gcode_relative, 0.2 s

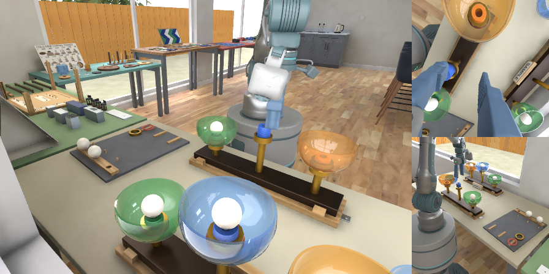R 323 388 246, 4 5 -100, 76 64 6, 62. Base. Camera 737 805 484, -43 -79 -44, -88 47 1

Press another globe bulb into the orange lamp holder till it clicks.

G91 G1 X33.2 Y-33.6 Z-6.6 A-0.2 B0.2 C-1.7 S62.3
